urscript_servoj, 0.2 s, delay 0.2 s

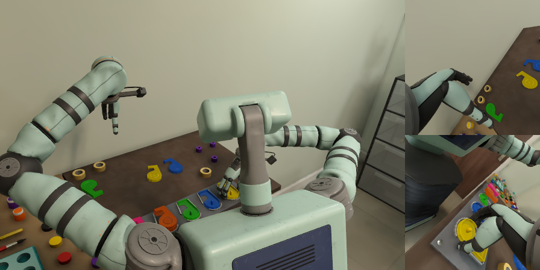R joints 89 81 -58 128 139 -71 -22, 423 -132 20, 0 0 -100, -24 97 0, 52, tips 13 8 105, 18 73 106, 3 72 105. L joints 122 75 -55 103 126 -120 96, 576 203 253, 0 0 -100, -100 0 0, 81, tips 13 10 103, 18 -89 104, 3 -90 105. Torso joints 77. Base. Camera -262 341 689, 78 -40 -49, -43 -90 6
servoj([1.5513, 1.4126, -1.0187, 2.2290, 2.4244, -1.2471, -0.3884]) # right
rq_move(90) # right
set_thumb([0.013, 0.008, 0.105]) # right
set_index([0.018, 0.073, 0.106]) # right
set_middle([0.003, 0.072, 0.105]) # right
servoj([2.1325, 1.3128, -0.9680, 1.7892, 2.1943, -2.0991, 1.6719]) # left
rq_move(0) # left
set_thumb([0.013, 0.010, 0.103]) # left
set_index([0.018, -0.089, 0.104]) # left
set_middle([0.003, -0.090, 0.105]) # left
set_torso([0.077])
set_base([0.000, 0.000, 0.0000])

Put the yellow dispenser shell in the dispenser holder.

servoj([1.5659, 1.4171, -1.0121, 2.2293, 2.4429, -1.2602, -0.3780]) # right
rq_move(56) # right
set_thumb([0.013, 0.002, 0.105]) # right
set_index([0.018, 0.078, 0.106]) # right
set_middle([0.003, 0.076, 0.105]) # right
servoj([2.1348, 1.3138, -0.9679, 1.7898, 2.1963, -2.1005, 1.6730]) # left
